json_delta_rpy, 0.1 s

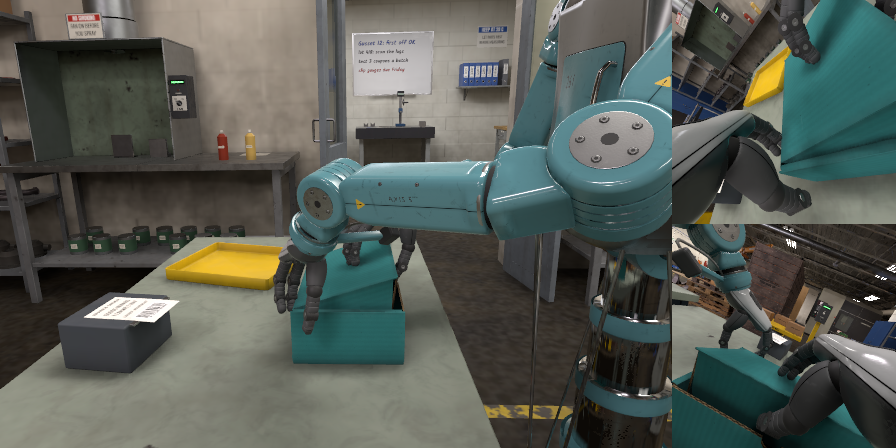R 434 24 115, 35 39 -85, 92 3 39, 57, tips 15 10 124, 21 78 125, 4 85 125. L 544 138 79, 12 7 -99, -53 85 0, 60, tips 15 -9 124, 21 -85 125, 5 -84 125. Base. Camera 428 747 370, 9 -97 -25, -100 -9 -2

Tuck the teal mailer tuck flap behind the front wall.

{"right": {"grip": 0.44, "thumb": {"thumb_x": 0.0, "thumb_y": -1.8, "thumb_z": 0.1}, "index": {"index_x": 0.0, "index_y": 1.4, "index_z": 0.0}}, "left": {"grip": 0.62, "index": {"index_x": 1.3, "index_y": 0.1, "index_z": 0.2}}}
